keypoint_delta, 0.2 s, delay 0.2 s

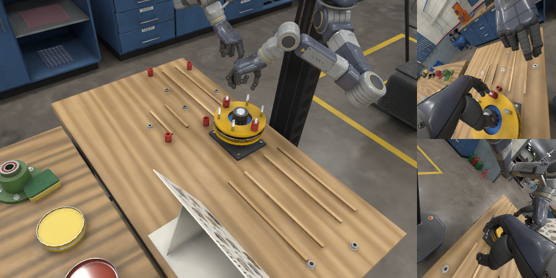R 110 690 1166, 0 100 -2, 77 -1 -63, 49, tips 15 15 124, 24 79 125, 6 79 125, -10 40 66, -21 39 60. L 148 689 980, 0 100 0, 98 0 -19, 48, tips 14 -15 124, 23 -79 125, 6 -78 125, -10 -40 66, -22 -39 59. Base. Camera 896, 3 70 72, 100 -4 0

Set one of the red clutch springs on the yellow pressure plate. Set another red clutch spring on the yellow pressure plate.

R462515581500500510499501495t500500500i500500500m500500500r500500500l500500500 L413509467506500515495500483t500501500i500500500m500500500r500500500l500499500 B500500500
